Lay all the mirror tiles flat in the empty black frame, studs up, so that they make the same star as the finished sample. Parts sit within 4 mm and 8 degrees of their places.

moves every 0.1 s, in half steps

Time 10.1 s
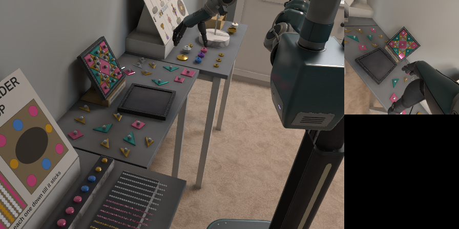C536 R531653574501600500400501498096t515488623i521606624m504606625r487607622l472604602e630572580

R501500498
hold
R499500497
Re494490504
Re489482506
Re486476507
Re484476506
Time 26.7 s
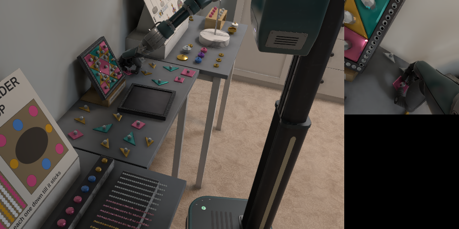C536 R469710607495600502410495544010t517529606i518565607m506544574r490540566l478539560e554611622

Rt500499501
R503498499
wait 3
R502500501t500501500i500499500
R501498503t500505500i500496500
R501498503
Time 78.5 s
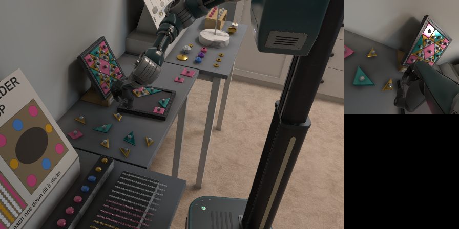C536 R468696522497600503429495571014t517527606i517567608m507544574r490541565l478539559e518626576

R440514399500510500500
R452522420500508500500
R473536453
R491544481499502502500
R501532498
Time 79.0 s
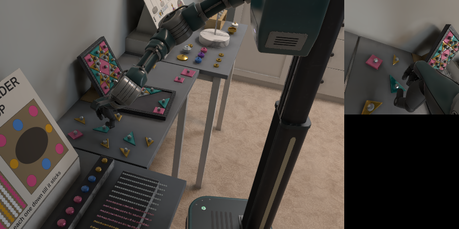C536 R457704504498600504434496575014t517527606i517567608m507544574r490540566l479539559e515629552

hold
hold
R502500501
hold
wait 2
R502500501
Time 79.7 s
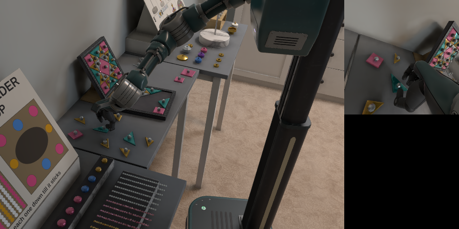C536 R457705505497600503434495575014t517527606i517567608m507544574r490540566l479539559e516630552

hold
hold
hold
R501512498t501505500i501495500
R501522498
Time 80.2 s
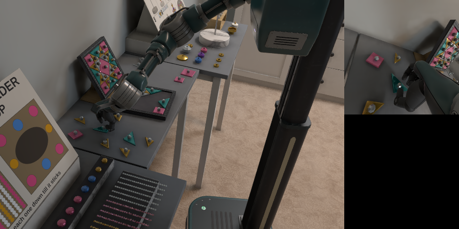C536 R457707505497600503434496575010t517529606i518564608m507544574r490540566l479539559e516630552

R503520499i500495500
R501512498i500495500
Rt500501500i501495500
R503500499t500502500i501495500
Rt500503500i501495500
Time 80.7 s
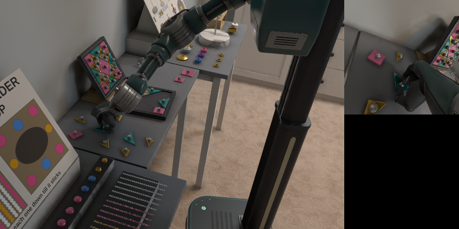C536 R457709505497600503434495575003t518532606i519558608m507544574r490540566l479539559e517631550

Rt499500500i500499500
Rt500501499i500498498m500500499r500500499
Rt500503498i500497497m500500497r500500497l500500497
Ri500497498
Rt500504499i500496499m500500497r500500497
Rt500503499i501496498m500500497r500500497l501501498
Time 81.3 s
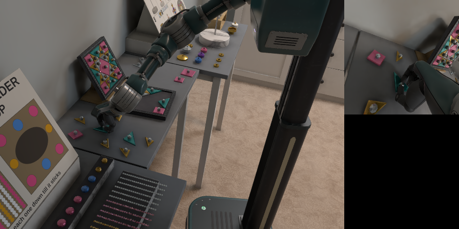C536 R457709505497600503434495575002t518534606i518557608m507544571r490540563l479539557e517631550

Rm500500497l501501498
R501494498m500500497r500500497l500501498
R501470498e489486510
R503444503502498501500m500500497r500501498l500500498e483476528
R510442522500488500500e486476557
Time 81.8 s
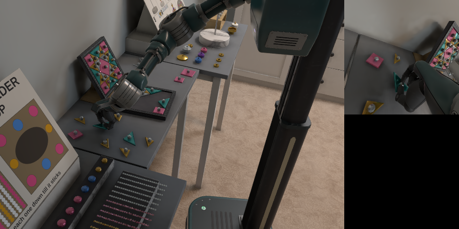C536 R457704505497600504434495575001t518534606i519557608m507544567r490540559l479541554e515629553

R520454544500476500500
R532470575500462500500m500501499r499501499l500501499
R542482597500450500500e528468650
R549490611500442500500e542456658
R549496611500440500500e556448651
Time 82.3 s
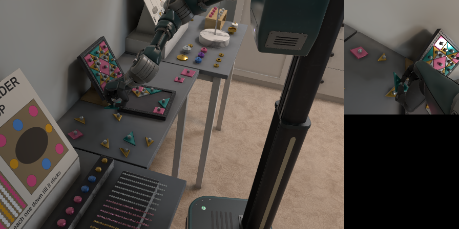C536 R465696526495600502411495546002t518534606i519557608m507545565r490542558l478541552e519621586

R550502610500440500500e570444638
R545506605500442500500e577442622
R540510592500450500500e574448596
R533512574500460500500e560458568
R520514544500476500500
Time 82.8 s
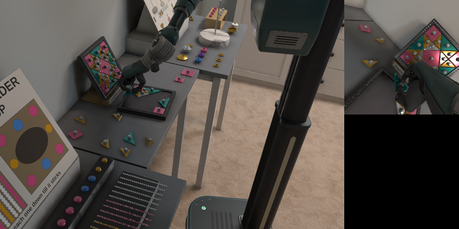C536 R476698552495600501400495500002t518534606i519557608m507545565r490542558l478542552e537608615

R510514517498490499500
R504510502
hold
hold
hold
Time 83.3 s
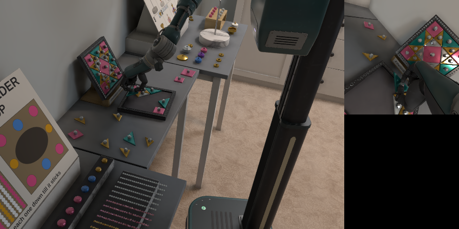C536 R477701554495600499400495495002t518534606i519557608m507545565r490542558l478542552e539607616

R499512497
R497526497
R499528497
R501520498
R499510502
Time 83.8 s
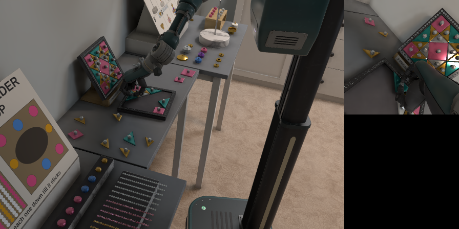C536 R477706554496600499400496495002t518534606i519557608m507545565r490542558l478542552e538610614

R498504504
R499502502
R499504502
R500502500
hold
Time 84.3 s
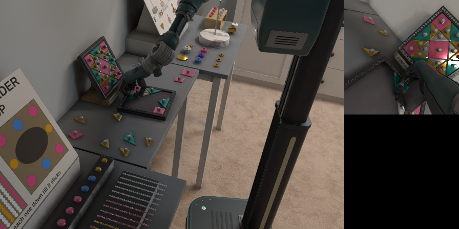C536 R477707555495600499400495495002t518534606i519557608m507545565r490542558l478542552e539611614

hold
Rt500502499i500497499
R500498500t500501500i500499500
R500496500t500499500i500501500
Rt500498500
R501496498t500498500i500502499
R501492498t500497500i500503499
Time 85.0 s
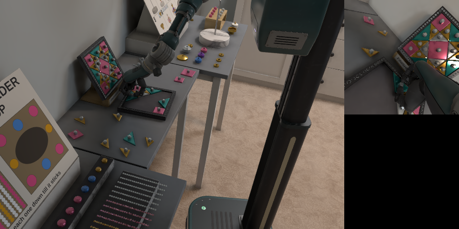C536 R476706555495600500400495495005t518532606i519558608m507545565r490542558l478542552e539611614

R502478496t499495500i499507500m500500502r500500501l500499501
R503464493t499494501i499507500m500499505r500499504l500498504e498478510
R498460475502502501500t499497500m500500506l500500503e486484498
R490464448502504501500m499500506l500500503e471498481
R482474411500508500500m499500504r500500502l500500503e450518454
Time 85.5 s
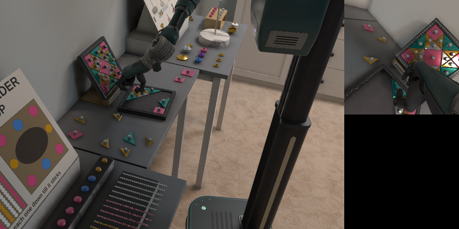C536 R475699550495600500400495497014t517526607i518566607m507544571r490541562l478541556e536608614

R474482386500510500500m500499503r500500502l500500502e435530430
R471488372500512500500r500500502e430538410
R471494372500514500500m500500501r500500502l501500501e435538399
R473498372500514500500r500500502e441536391
R473502372500512500500e449534383
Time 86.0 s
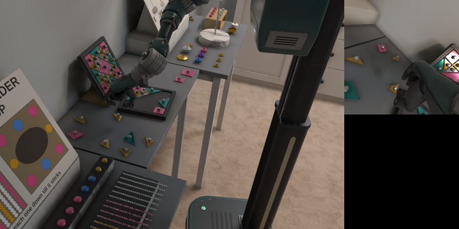C536 R468696518495600500400495508014t517526606i518567607m506543574r490541565l478540558e519617590

R473504372500512500500r500500501l500499501e458532377
R474508375502512501500e469530373
R477514389502512501500e481526380
R481522410500508500500e492522398
R490536448500504500500e504520432
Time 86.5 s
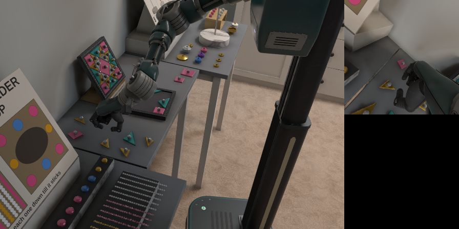C536 R461699488496600501402495518014t517526606i518567607m506544574r490540566l478539559e512625559

R498542479499502502500e510520463
R501530498
hold
hold
hold
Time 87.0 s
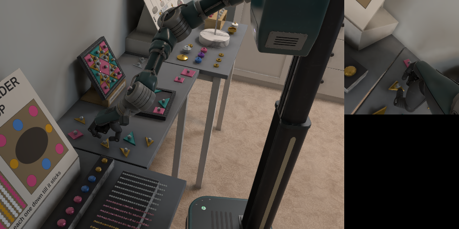C536 R460705486495600501402495519014t517526606i518567607m506544574r490540566l478539559e514627554

R501512498t500505500i500496501
R500522496
R502520496i500495500
R502510496t500502500i500495500
R501504498i501495500
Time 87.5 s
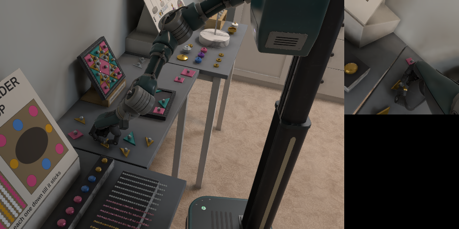C536 R460709485495600501402495519006t517531606i518561608m506544574r490540566l478539559e515629553

Rt501502500i501495500
Rt501503500i501494500
Rt500504500i500494500
Rt500500499i500498498l501500500
Rt500503498i501497497m500500498r500500498l501500498
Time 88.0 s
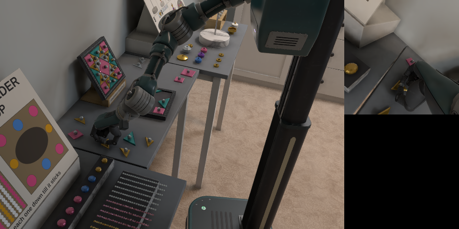C536 R460709485495600501402495519002t517533607i518556609m506544574r490540566l478539559e515629552

Rm500500497r500500497
Rt501505498i501496498m500500497l501500497
Rt500504498m500500497r500500497
Rm500500497r500500497l500500498
R503494499m500500497l500500498
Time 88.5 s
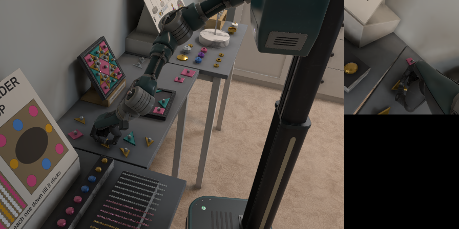C536 R460709485495600501402495519001t518534606i519557608m506544569r490540561l479539556e515629552

R503470499m500500497r500501497l500500498
R505444504
R516442518500496500500m500500497r500501498l500501498e485472544
R532454541500492500500
R553468569500488500500
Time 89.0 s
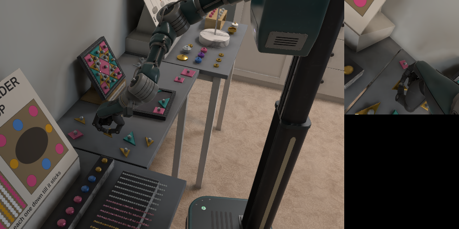C536 R463698489495600500402495516001t518534606i519557608m506544565r490541558l478540553e512624562

R571480592501484498500m500501499r500501499l500501499e521482616
R579490603501482498500e533476624
R579494603500482500500e543474620
R580500601500482500500e554474616
R580504601501480498500e563472611
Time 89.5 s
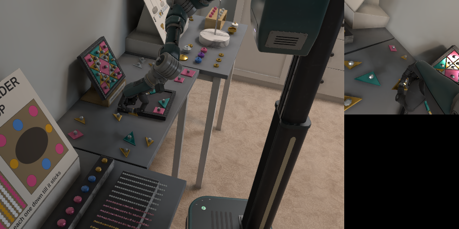C536 R482695516494600500400494501002t518534606i519557608m506545564r490542557l478541552e522619593

R579508603501480498500e571466606
R578510600500482500500e578464596
R569512587500484500500e575466579
R555514568500488500500e564472559
R532516541500492500500
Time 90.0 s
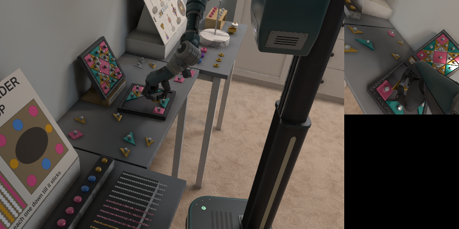C536 R501698540495600499401495486002t517534606i519557608m506545564r490542557l478541552e540610616

R515516515
R504510502
hold
R501500498
hold
R501502498
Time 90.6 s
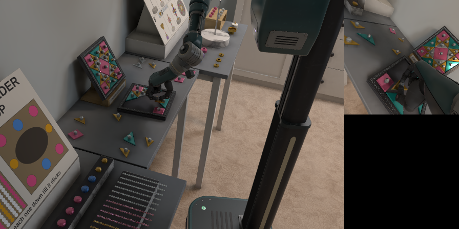C536 R502700542495600499401495484002t517534606i519557608m506545564r490542557l478541552e542610617

R501514498
R503524497500498500500
R503526497
R503520499
R504512495
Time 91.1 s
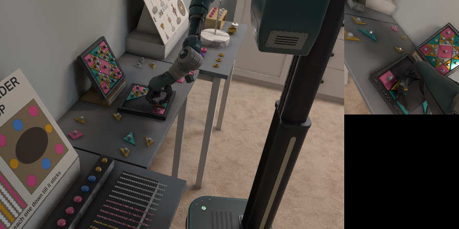C536 R503706542495600499402495483002t517534606i519557608m506545564r490542557l478541552e543613616

R507506494
R504504495
hold
R501502498
hold
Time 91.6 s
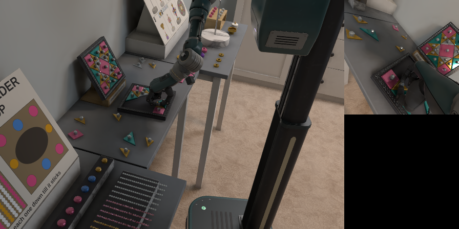C536 R503707542495600499402495483002t518534606i519557608m506545564r490542557l478541552e543614615

hold
R501500498t501502499i500496498
R501498498t500501500i500499500
Rt500499500i500501500
R501498498t500498500
R501496498t500498500i500502499
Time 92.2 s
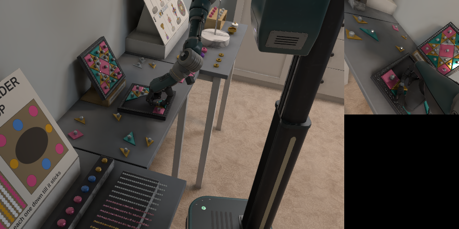C536 R503707542495600499402495483004t518533606i519558608m506545564r490542557l478541552e543614615

R503492499t500497501i500503500
R503478499t499495500i499507500m500500502r500500501l500499501
R501464503502500501500t500495501i499508500m500499505r500500502l501498503e499476513
R497460521504500500500t500497500m500500506r500498506l501498503
R492466549506502501500m500500506l501499505
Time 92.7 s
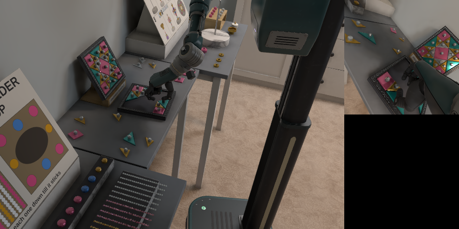C536 R503700544495600500402495483014t517527607i518567608m506544568r490541560l479539554e543610618

R483476582511504500500t500500499m500500505r500500504
R478482608514506502500r500500502e544448539
R475488620516508503500r500500502l500500502e547448538
R474490622516508503500m500500501e547454532
R474494622516506503500r500500502e545460526
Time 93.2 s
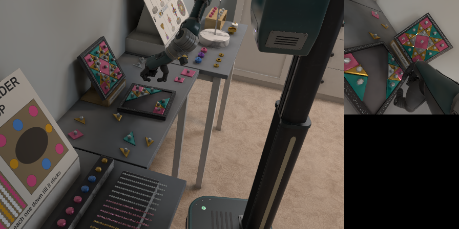C536 R496696572493599512401495488014t517527606i518567608m506544574r490540565l479539559e554597627

R476496623514506502500r500500501e541466520
R476498623515508500500
R474498624517508501500
R472500623517506501500
R474504622517506501500
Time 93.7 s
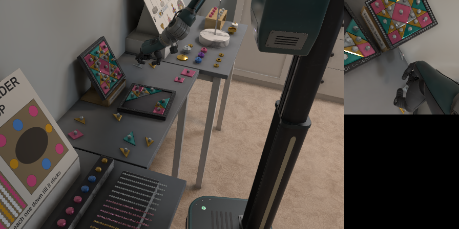C536 R489696606494596527400496493014t517527606i518567608m506544574r490540566l479539559e563591631

R476506623517508501500e505492502
R477508621516508503500e494496499
R477512606514506502500
R483518584513504501500
R490532548
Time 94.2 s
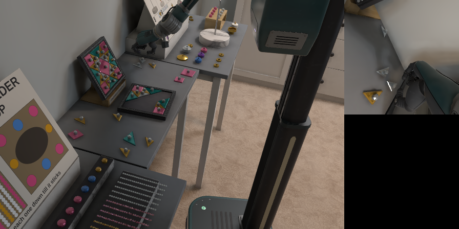C536 R483699636495592539400495498014t517527606i518567608m506544574r490540566l479539559e561591631

R499542517
R502530501
R502508496502502501500
hold
R502498496
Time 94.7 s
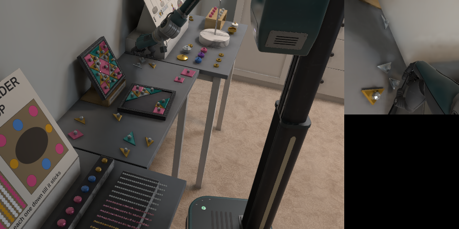C536 R482705638495591541400495499014t517527606i518567608m506544574r490540566l479539559e558595629

R501500498t500503500i500497500
R499510497t500505500i500495500
R498520495i500495500
R498518495i500495500
R499508497500500500500i500495500
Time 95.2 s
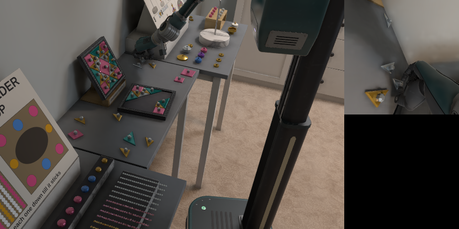C536 R482708638495591541400495499006t517531606i518562608m506544574r490540566l479539559e557598628

R501502498t500501500i501495500
Rt500502500i501495500
Rt500503500i501495500
Rt500499500i500499499
Rt500502499i500498498m500500499r500500499l500500499
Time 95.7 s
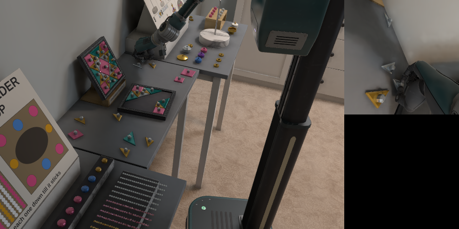C536 R482709638495591541400495499003t517533607i519557609m506544574r490540566l479539559e556598628

Rt501503498i501497498m500500497r500500497l501500497
hold
Rt500502499i500498499m500500497r500500497
Rm500500497r500500497l500501498
Ri500497499m500500497
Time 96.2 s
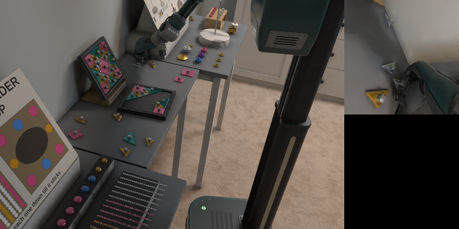C536 R482709638495591541400495499002t518534606i519557608m506544570r490540562l479539556e556598628

Rr500501498
hold
hold
R502496496
hold
hold
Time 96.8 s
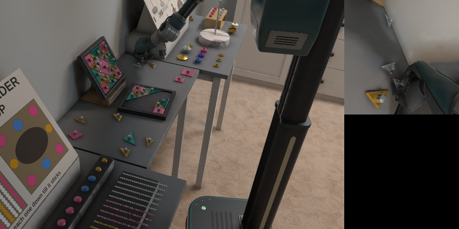C536 R482709638495591541400495499002t518534606i519557608m506544568r490541560l479540555e556598628

hold
R503470497
R503442493500502500500
R505438474500510500500
R509454449500520500500
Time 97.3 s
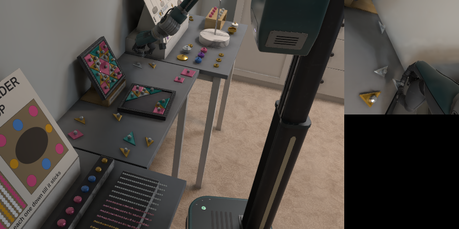C536 R482699634497591541400495504002t517534606i519557608m506544568r490541560l479540555e560593630

R516472415500534500500e476496494
R520482391501548498500
R520488375501552498500
R523492373499554497500l500500499
R523496373501554498500t500502499i500496498m500500499r499501499l500501499e417542450
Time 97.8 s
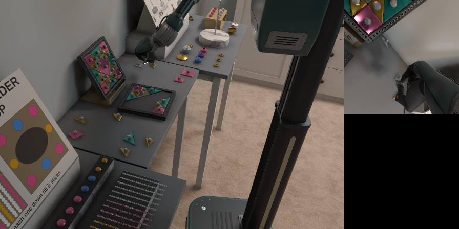C536 R488695605514592538411495545002t517534606i519557608m506544568r490541560l479540554e549597625

R523498373501554498500t501503499i501495498m500500498r499501498l500501498e412548437
R522500372501556498500m500500497e416554428
R522502372501556498500r500500498e427560422
R522502372501554498500t500504498e434562412
R522506372501554498500e445562408
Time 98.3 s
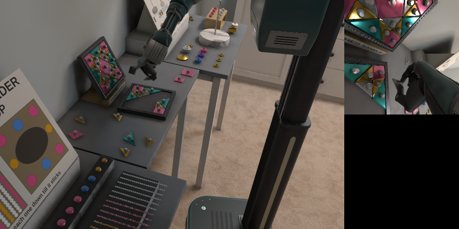C536 R494695572531591527443495582001t518534606i519557608m506544565r490542558l478541553e529611606

R522508372501554498500e443548402
R522510376499554497500e438524398
R518508390500548500500e444506410
R515508412500538500500e457500424
R510512448500522500500e473498451
